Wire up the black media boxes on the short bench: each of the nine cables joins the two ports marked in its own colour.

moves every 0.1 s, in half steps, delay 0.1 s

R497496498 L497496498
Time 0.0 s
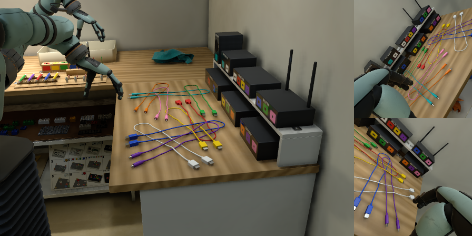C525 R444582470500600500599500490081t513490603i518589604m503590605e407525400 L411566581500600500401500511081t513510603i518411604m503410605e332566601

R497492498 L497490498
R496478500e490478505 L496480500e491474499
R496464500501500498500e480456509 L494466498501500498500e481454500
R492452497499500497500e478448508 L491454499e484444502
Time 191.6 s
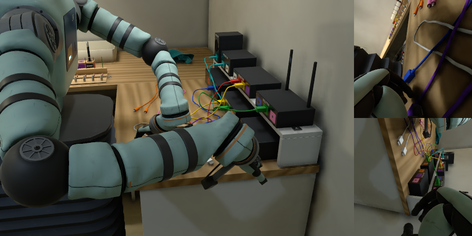C525 R541602396562579502496500600008t514525591i515554592m505537563e451558341 L469631470471595488567511426008t514475590i515446592m505463562e478565520

hold
hold
Lt501500502i500503500
Lt501498502i501505500
Li501505500
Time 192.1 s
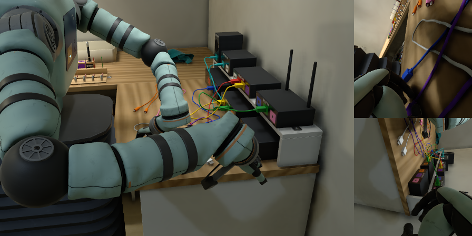C525 R541602396562579502496500600008t514525591i515554592m505537563e451558341 L469632470471595487567510426006t514474589i515447592m505463562e478566520

Lt501498501i501505500
Lt501498501i500505500
Lt501498501i500505500
Lt501497501i500505500
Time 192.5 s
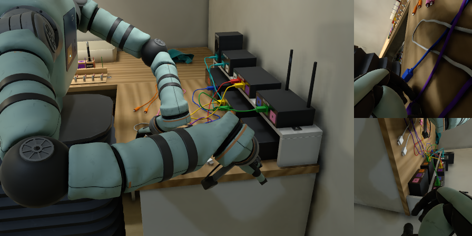C525 R541602396562579502496500600008t514525591i515554592m505537563e451558341 L469632469471595487567510426001t514472590i515453592m505463562e478566520

Lt501497501i501504500
Lt501499499i500502499
Lt501493497i501507496m500500498
Lt502488494i502512493m500500497
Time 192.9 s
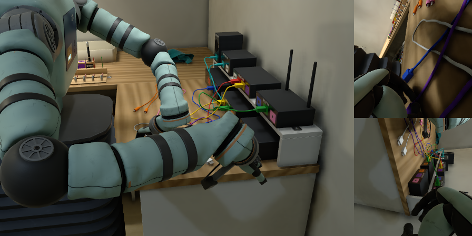C525 R541602396562579502496500600008t514525591i515554592m505537563e451558341 L469632470471595487567510426000t514471590i516455591m505463562e478566520

Lt503487493i503513492
Lm500500497
L499498502t502488494
L499492502m500500497
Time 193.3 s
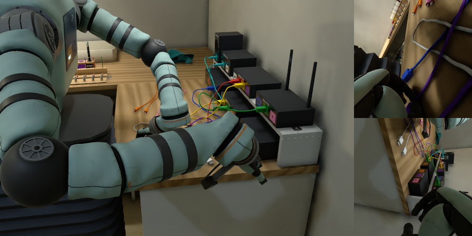C525 R541601396562579502496500600008t514525591i515554592m505537563e451558341 L469632470471595487567510426000t514469589i516456591m505463558e478566520

L499484502
L496476502t502491496i502509495m500500497
L496468502t501495498i501506497
L497466501m500500498
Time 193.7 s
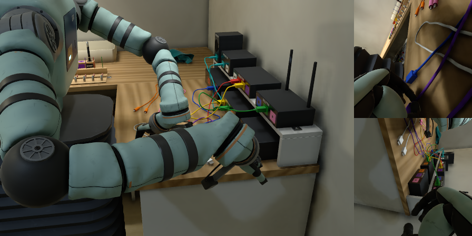C525 R541602396562579502496500600008t514525591i515554592m505537563e451558341 L469628470471595487567510426000t514469590i516456591m505463555e479564521

L499478502m500499498
hold
hold
hold
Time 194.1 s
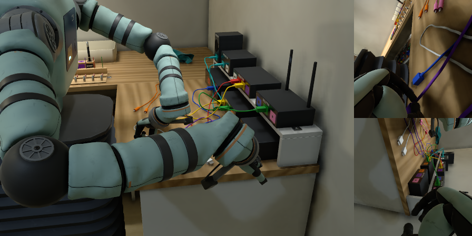C525 R541602396562579502496500600008t514525591i515554592m505537563e451558341 L469625470471595487567510426000t514470590i516456592m505462553e480561522

L502466504500492500500
L511436509500484500500
L526440522500466500500t501493497i501507496
L542456534502446501500t502492496i502508495
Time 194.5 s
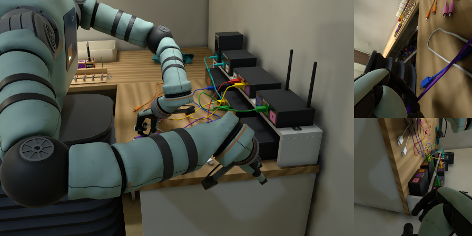C525 R541601396562579502496500600008t514525591i515554592m505537563e451558341 L471617471473595485573510433000t514470590i516456592m505462553e483556525

L549468539502436501500t502490495i502509494
L552478538500434500500t502489494i502511493
L552482538501436498500t501493497i501507496
L550482537503436499500t501494498i501506497
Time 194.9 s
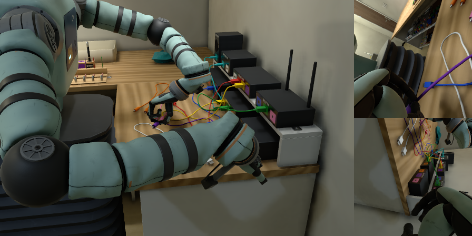C525 R541602396562579502496500600008t514525591i515554592m505537563e451558341 L483611479483595475596511475000t514469590i516457591m505462553e482552542

L550480537502436501500t501492497i501507496
L550482537500436500500t501493497
L551482540500436500500
L551480540500436500500i501507496
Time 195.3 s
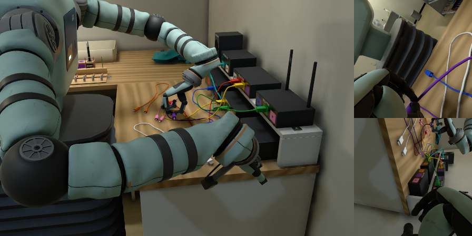C525 R541602396562579502496500600008t514525591i515554592m505537563e451558341 L494607487496596471597511523000t514470590i516456592m505462553e477551556

L552480538501436498500
L552482538500436500500
L549482539500436500500
L551480540502436501500
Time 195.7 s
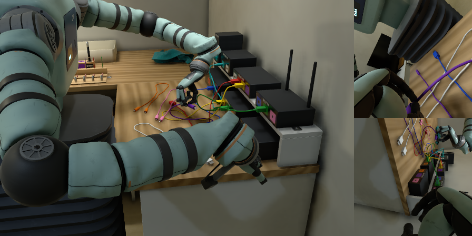C525 R541601396562579502496500600008t514525591i515554592m505537563e451558341 L507603496510596473574511567000t514470590i516456592m505462553e470550568

L552480538502436501500e477480535
L550480537500436500500e477478533
L550480537500436500500t502492496i502508495e479480529
L552482538500436500500t502490495i502509494e482478524
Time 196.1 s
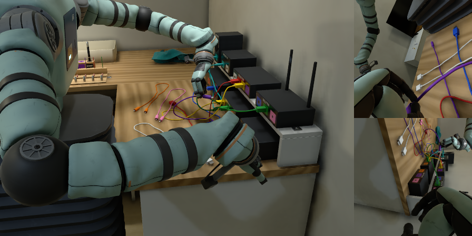C525 R541601396562579502496500600008t514525591i515554592m505537563e451558341 L519599504520596482533510594000t514470590i516456592m505462553e465546576

L556484538500436500500t502489494i502511493
L561488539500440500500t502488494i502512492
L569506533501456498500t503487493i503513491
L574520521501474498500t503486492
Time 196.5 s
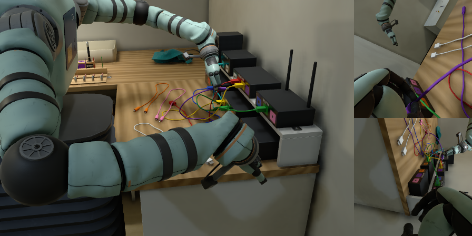C525 R541601396562579502496500600008t514525591i515554592m505537563e451558341 L532597513526596493488511599000t514469590i517457592m505462553e462541580

L563518512500488500500
L546510506
L522502502501500498500
L504498500
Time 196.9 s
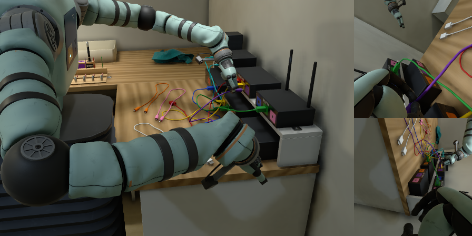C525 R541602396562579502496500600008t514525591i515554592m505537563e451558341 L545601516526597495479511597000t514469590i516457592m505462553e467545574

Lt502488494i502512492
L496498500501500498500t502492496i502508495m500500499
L497498501t501494497i501507496
hold
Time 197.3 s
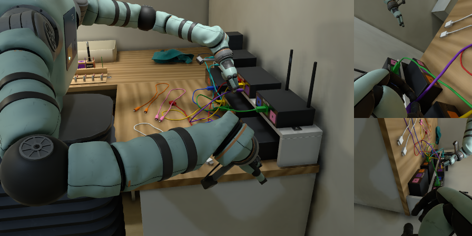C525 R541601396562579502496500600008t514525591i515554592m505537563e451558341 L545601516527596496479510597000t514469590i516457592m505462552e468545573

hold
hold
hold
L502496504498496499500
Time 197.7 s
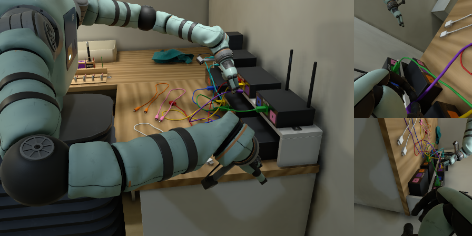C525 R541601396562579502496500600008t514525591i515554592m505537563e451558341 L545601516527596496479510597000t514470590i517457592m505462552e468545573

L507494507499494497500
L506496506501496498500
L503496502
L502496501
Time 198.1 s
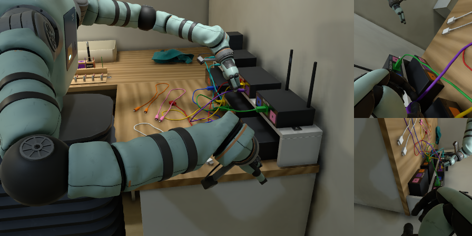C525 R541601396562579502496500600008t514525591i515554592m505537563e451558341 L547601517528596497477510597000t514470590i517457592m505462552e468545573

L503496502
L506498502
L509498501
L512498500t501491496i500508495m500500501
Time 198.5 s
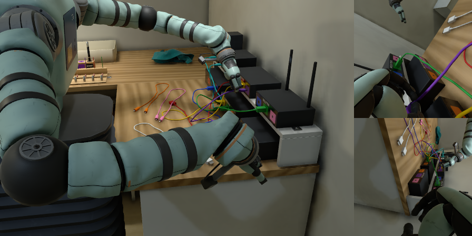C525 R540601396562579502496500600008t514525591i515554592m505537563e451558341 L548601517527596497477510597000t514470590i517457592m505462552e468545572

L512498500t501490495i500509494
L509496501t501489495i500510493
L506496502t501487494i500511492
Lt501486493i501513491
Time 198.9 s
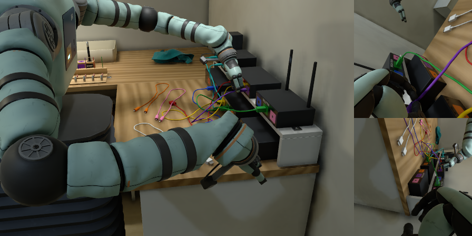C525 R540601396562579502496500600008t514525591i515554592m505537563e451558341 L549601517527596497477510597000t516470590i518457592m505462553e470546571

Lt501486492
hold
L507496504
L510498506
L513498506
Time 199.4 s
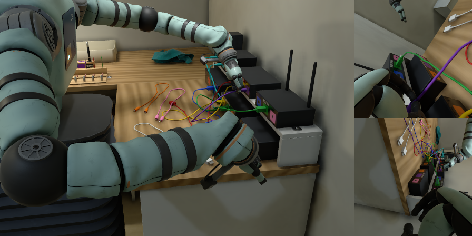C525 R540601396562579502497500600008t514525591i515554592m505537563e451558341 L549601517527596497477510597000t515469590i516457592m505462553e470546570

L513498506
L509496504
hold
L508496503
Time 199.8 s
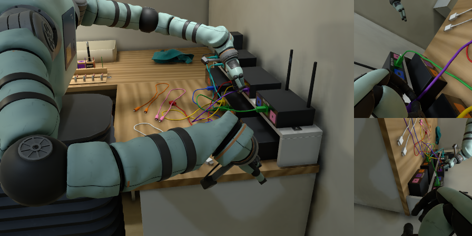C525 R540601396562579502496500600008t514525591i515554592m505537563e451558341 L550601517528596497477510597000t516469590i516457592m505462553e470546569

L502496501
L500496500
hold
hold
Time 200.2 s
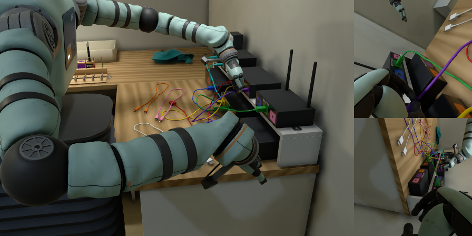C525 R541602396562579502496500600008t514525591i515554592m505537563e451558341 L550601517528596497477510597000t515469590i516457592m505462553e470546570

Lt501486493
Lt501490495i502508494m500500502
Lt500499499i500498498m500501506
Lt499505501i499491500m500501505
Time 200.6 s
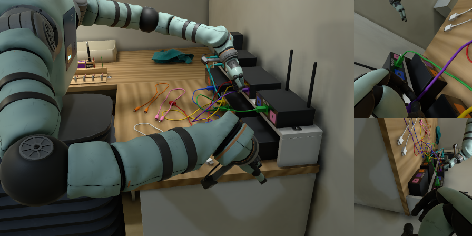C525 R540601396562579502496500600008t514525591i515554592m505537563e451558341 L550601517528596497477510597000t515469590i516456592m505462554e470546570

Lt499506501i499490500m500501507
Lt499506501i498490501
Li499496500
Lt500501500
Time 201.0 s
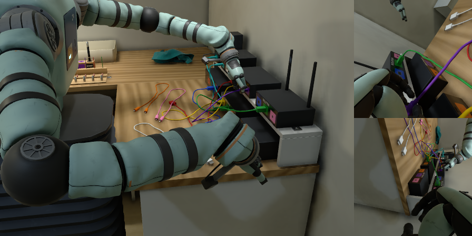C525 R541602396562579502497500600008t514525591i515554592m505537563e451558341 L551601517527596497477510597008t514475591i514445592m505464562e470546570

Lt500499500i500501500
hold
L494494501e502492501
L477474499
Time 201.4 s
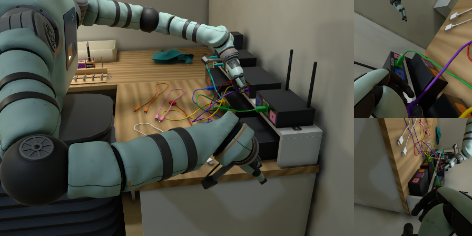C525 R541601396562579502496500600008t514525591i515554592m505537563e451558341 L551601517528596497477510597008t514475591i515446592m505464562e470546570

L454456494500502500500
L425462483500514500500
L405478470500530500500
L409492460499548502500
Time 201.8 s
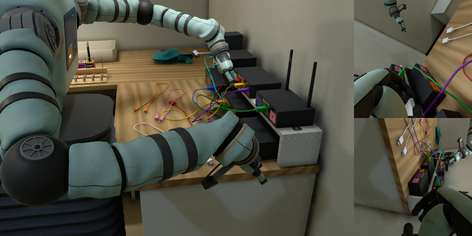C525 R541601396562579502496500600008t514525591i515554592m505537563e451558341 L539594514528596495484510598007t514475591i515446592m505464562e466540577

L425502454499560502500e505518492
L437508450499566502500e518520476
L441510451499568502500e524522466
L443508452500566500500
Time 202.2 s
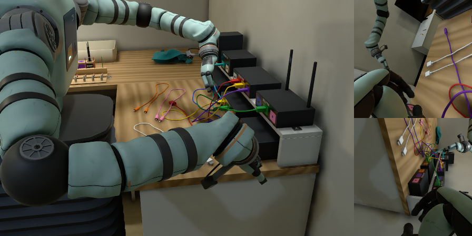C525 R541601396562579502497500600008t514525591i515554592m505537563e451558341 L523595503523596483528510596007t514475591i515446592m505464562e465543577

L441508451500566500500
L440508452497566501500
L444508454497564501500
L444510454500564500500
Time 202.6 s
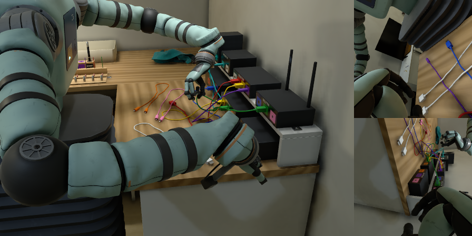C525 R541601396562579502497500600008t514525591i515554592m505537563e451558341 L511598492512596473570511570007t514475591i515446592m505464562e471547568

L445510453500564500500
L445508453500564500500e533500433
L444508454500564500500e531496430
L443508456500564500500
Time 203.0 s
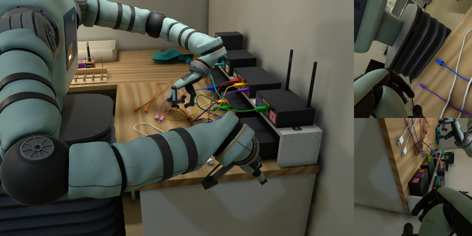C525 R541602396562579502497500600008t514525591i515554592m505537563e451558341 L499600481498596471595510528007t514475591i515446592m505464562e478548555

L443508456500564500500
L444508454500564500500
L444508454499564502500
L445510455499564502500
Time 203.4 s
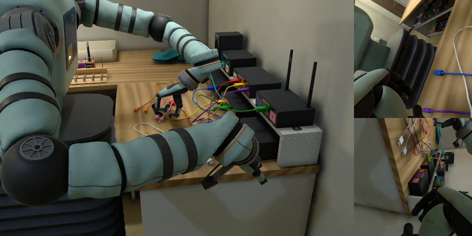C525 R541602396562579502497500600008t514525591i515554592m505537563e451558341 L486603470484595475597511479007t514475591i515446592m505464562e484549539

L445512455498562499500
L445520455498562499500
L446530458500560500500
L458552469500546500500
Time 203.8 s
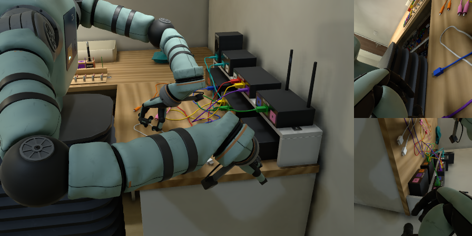C525 R541602396562579502497500600008t514525591i515554592m505537563e451558341 L475607460473595485576511436007t514475591i515446592m505464562e484550519

L474568481498528499500
L487564494498514499500
L496546502
L498524503
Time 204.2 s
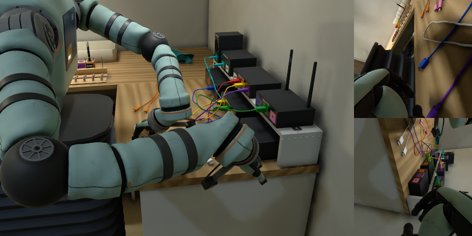C525 R541602396562579502496500600008t514525591i515554592m505537563e451558341 L470621456470595490562511422007t514475591i515446592m505464562e479558507

hold
hold
hold
L499514502500498500500
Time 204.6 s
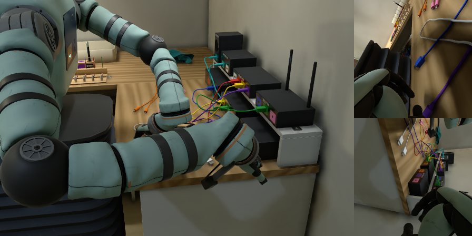C525 R541601396562579502496500600008t514525591i515554592m505537563e451558341 L470623456471595490562511423007t514475591i515446592m505464562e478560507

L498530503500496500500
L498532503
L498528503
L498520503
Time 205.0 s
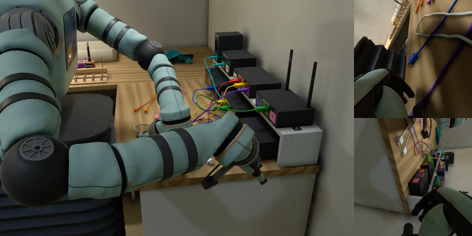C525 R541602396562579502496500600008t514525591i515554592m505537563e451558341 L470629456471595489564511424007t514475591i515446592m505464562e476564506

L499514502
L497506501
hold
hold
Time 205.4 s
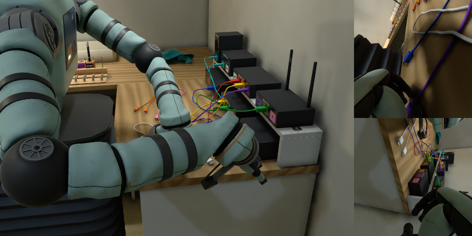C525 R541602396562579502496500600008t514525591i515554592m505537563e451558341 L470632456471595489564510424006t514474589i515446592m505464562e474566505

Lt501498501i501505500
hold
Li501505500
Lt500498501i500505500
Li500505500
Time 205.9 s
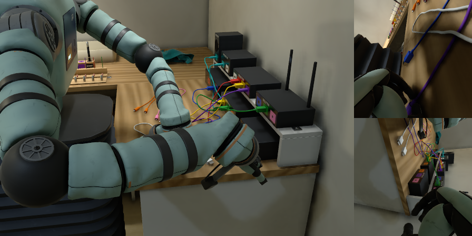C525 R541602396562579502496500600008t514525591i515554592m505537563e451558341 L470632456471595489564510424003t514473589i515450592m505464562e474566505

Lt500498501i500505500
Lt501497501i501505500
Lt501501501i500501500
Lt501496498i501505497m500500499
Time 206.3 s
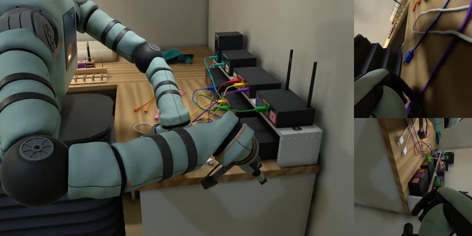C525 R541601396562579502496500600008t514525591i515554592m505537563e451558341 L470632456471595489564511424000t514471590i516454592m505464562e474566505

Lt502490495i502509494m500500498
Lt502487493i502512492m500500497
Lt502488494m500500497
L498498503m500500497
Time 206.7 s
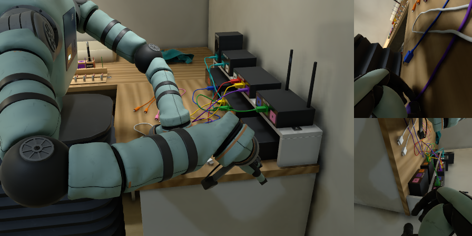C525 R541602396562579502496500600008t514525591i515554592m505537563e451558341 L470632456471595489564511424000t514469589i516456590m505464560e474566505

L498494503m500500497
L499488502
L499478502t502492497i501508496m500500497
L498470503t501496499i500505498
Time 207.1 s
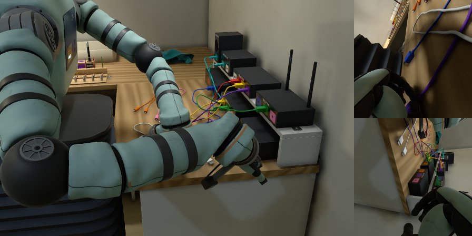C525 R541602396562579502496500600008t514525591i515554592m505537563e451558341 L470631456471595489564511424000t514469589i517456590m506464557e475566505

L497466501499500502500m500500498
L497472501t501495498i501506497m500499498
Lt501494498
hold
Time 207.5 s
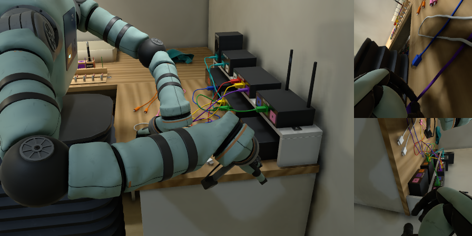C525 R541601396562579502496500600008t514525591i515554592m505537563e451558341 L470625456471595489564511424000t514470590i516456591m506463554e477562507

hold
R492524509500510507500 L507478504500488500500
R486548517500520514500 L517460506500472500500
R485550519500522514500 L530466509500456500500
